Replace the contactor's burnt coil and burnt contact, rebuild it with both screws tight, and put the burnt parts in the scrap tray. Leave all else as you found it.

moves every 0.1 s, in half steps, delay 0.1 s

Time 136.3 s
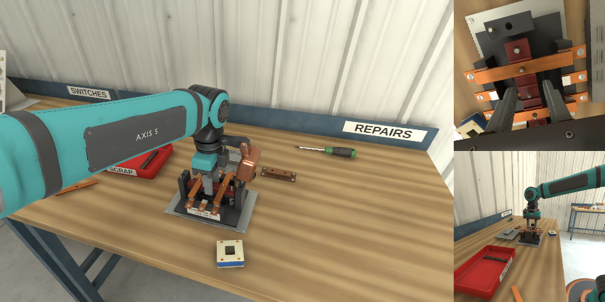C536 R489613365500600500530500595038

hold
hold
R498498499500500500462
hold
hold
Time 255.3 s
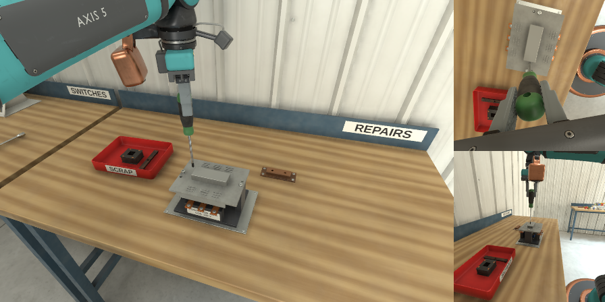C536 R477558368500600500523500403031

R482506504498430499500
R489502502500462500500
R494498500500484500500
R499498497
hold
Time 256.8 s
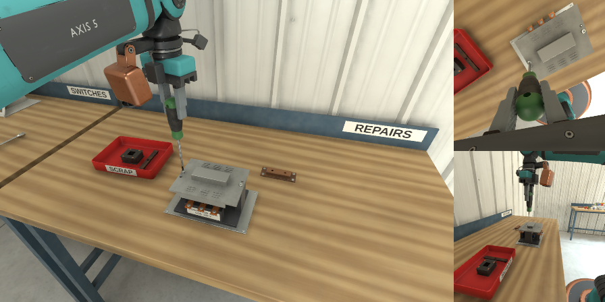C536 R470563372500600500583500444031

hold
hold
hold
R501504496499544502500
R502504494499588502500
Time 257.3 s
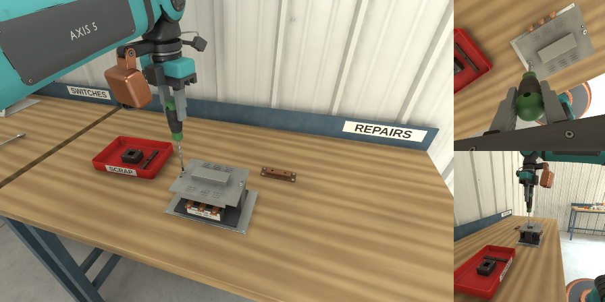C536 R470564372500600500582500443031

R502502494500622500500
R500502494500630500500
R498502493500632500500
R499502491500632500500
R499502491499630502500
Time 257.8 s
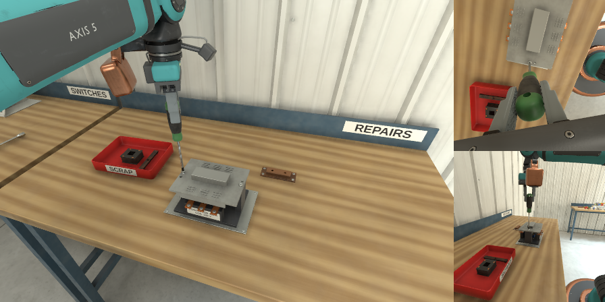C536 R471564371500600500504500400031

R496502492499630502500
R496502494499630502500
R494502494500632500500
R494502494500632500500
R493502496500632500500
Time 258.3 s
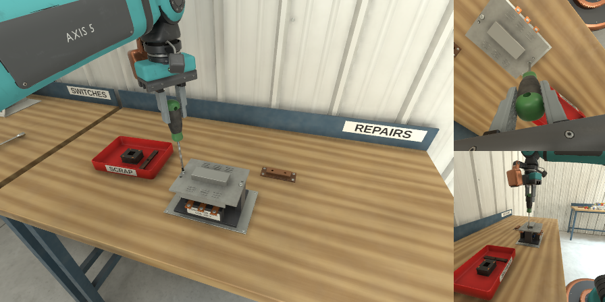C536 R470564370500600500417500444031

R492502497499630502500
R494502500499630502500
R494502500499632502500
R494502500500632500500
R494502500500632500500
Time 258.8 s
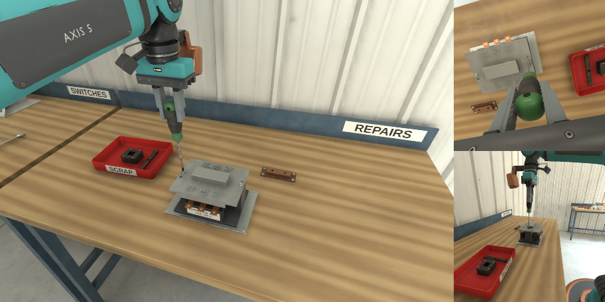C536 R469564370500600500409500542031

R495502503500630500500
R497502503499632502500
R497502503499632502500
R499502504500632500500
R499502504500630500500
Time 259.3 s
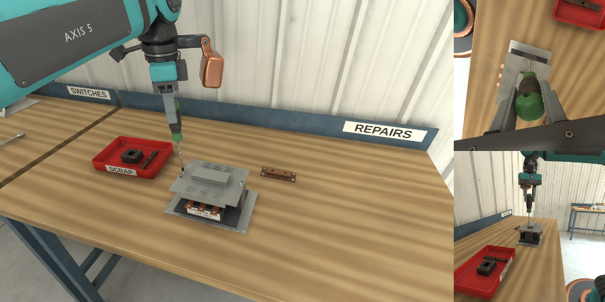C536 R468564371500600500488500599031

R501502503500630500500
R501502503500630500500
R504502501500632500500
R504502501499632502500
R504496501499604502500
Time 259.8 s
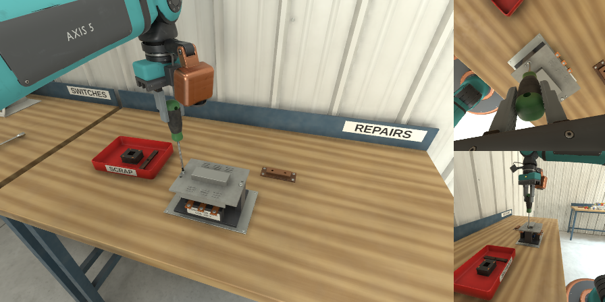C536 R469564372500600500578500562031

R501488498500558500500
R499486497500492500500
R495488496502432501500
R495494496500390500500
R495496496500374500500
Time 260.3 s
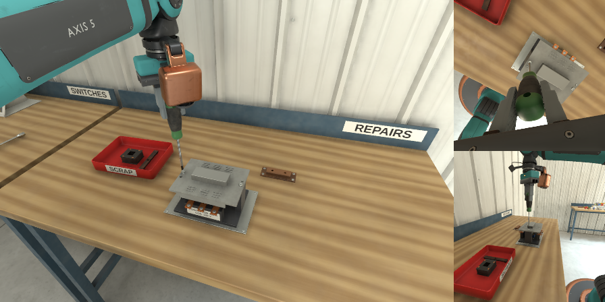C536 R469563372500600500584500554031

R496496494500372500500
R496496492502372501500
R496498492503372499500
R498498493503370499500
R498498493501370498500
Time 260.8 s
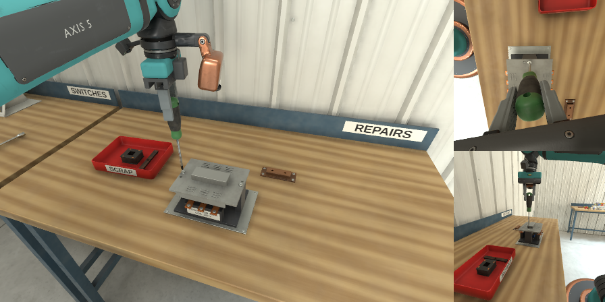C536 R468563371500600500499500600031

R501496492500370500500
R501496492500372500500
R503496492500372500500
R504498495500370500500
R504498495500370500500
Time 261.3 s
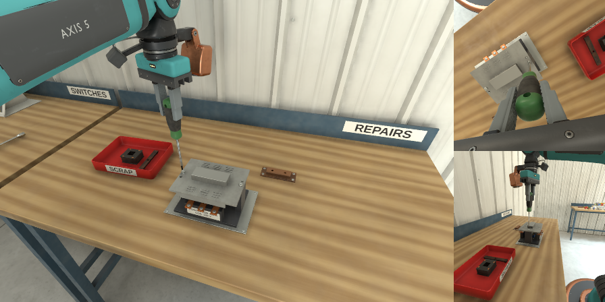C536 R468563370500600500414500552031

R506498496500370500500
R506496496502372501500
R505496497500370500500
R504498499500370500500
R504498501500370500500
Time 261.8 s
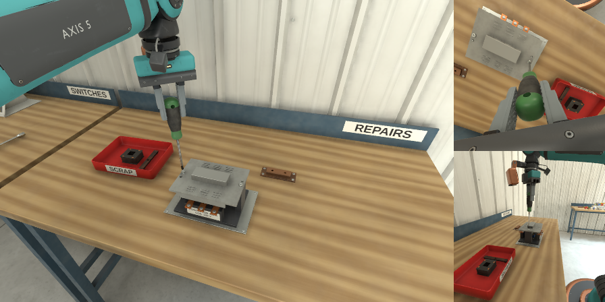C536 R470563370500600500411500454031

R504498501499370502500
R503496503500370500500
R501498503500370500500
R501498504500372500500
R499498504500372500500
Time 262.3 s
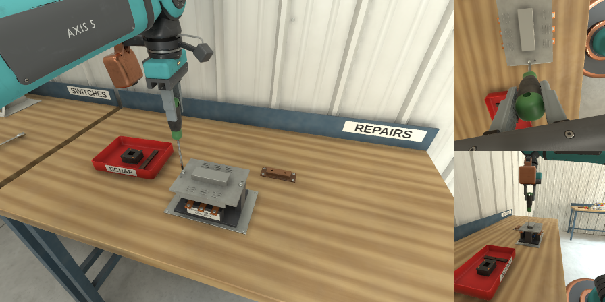C536 R471563370500600500493500400031

R499502504500392500500
R498510499500432500500
R499512497498494499500
R499508496498558499500
R500502494500602500500
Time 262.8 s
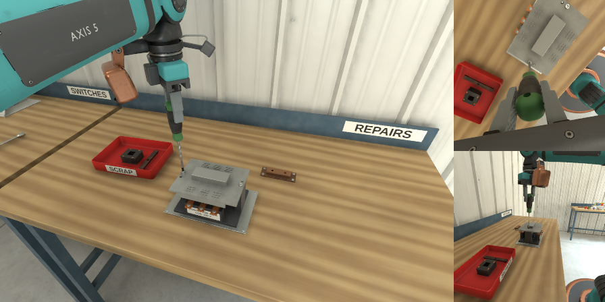C536 R471564371500600500544500410031

R500502494500624500500
R499502491500630500500
R496502492500632500500
R496502492500632500500
R496502494500632500500
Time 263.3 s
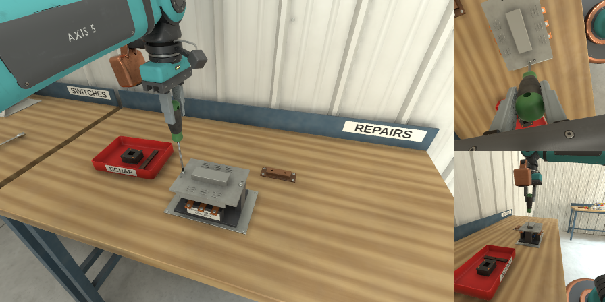C536 R470564370500600500453500412031

R496502494500632500500
R493502496500632500500
R493502496500632500500
R492502497500632500500
R494502500499632502500
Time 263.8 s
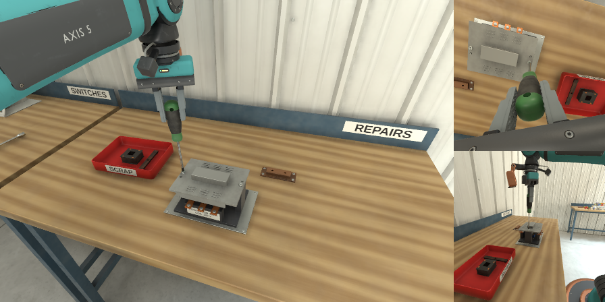C536 R469564370500600500400500494031

R494502500499632502500
R496502501499632502500
R495502503499632502500
R495502503499632502500
R497502503499630502500
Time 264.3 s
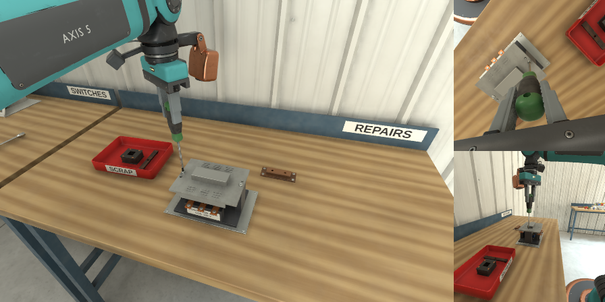C536 R469564370500600500443500582031

R497502503500630500500
R499502504500632500500
R499502504499632502500
R501502503499632502500
R501502503499632502500
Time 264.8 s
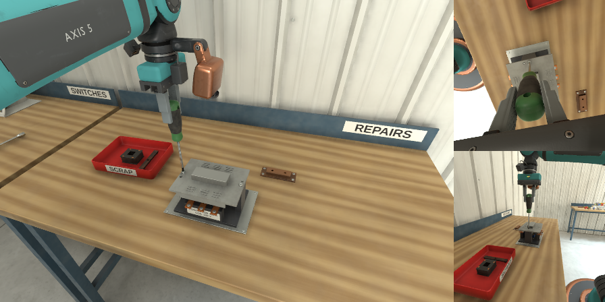C536 R468565371501600500540500592031

R504502501499632502500
R504502501499618502500
R503502499499578502500
hold
hold
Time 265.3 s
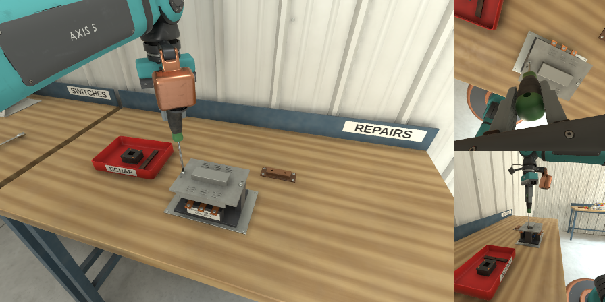C536 R469565372500600500595500532031

R498502499500502500500
hold
hold
R499494497
R499486497502494501500
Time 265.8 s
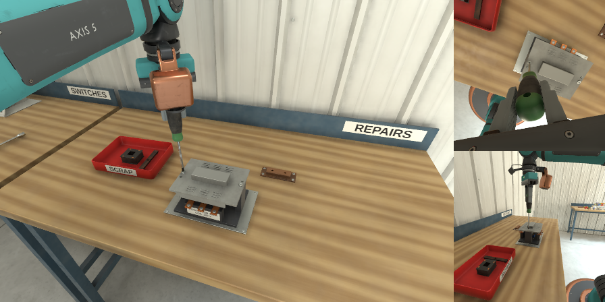C536 R469565372501600500595500530031

R497484497502456501500
R495488496500412500500
R495496496500380500500
R496498494500372500500
R496498494500370500500
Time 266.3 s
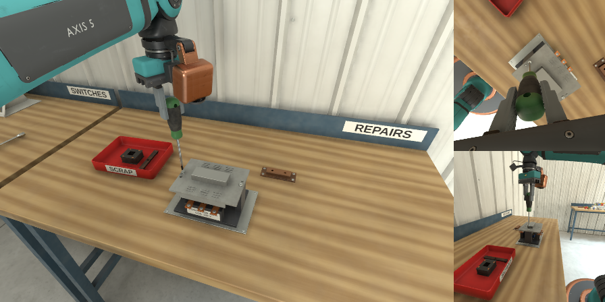C536 R469563372500600500566500575031

R496496492500370500500
R496498492500370500500
R498498493502372501500
R501498492502372501500
R503496492502372501500
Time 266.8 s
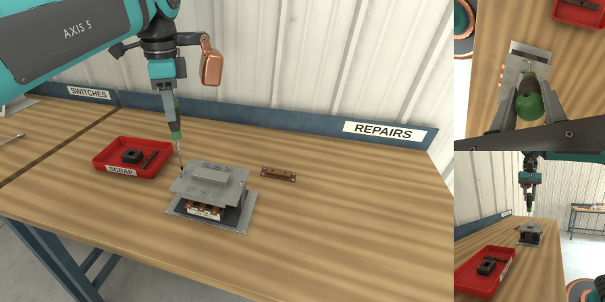C536 R468563371500600500471500596031

R503496492501370498500
R502496494500370500500
R502498494500370500500
R504498495502370501500
R506498496502370501500
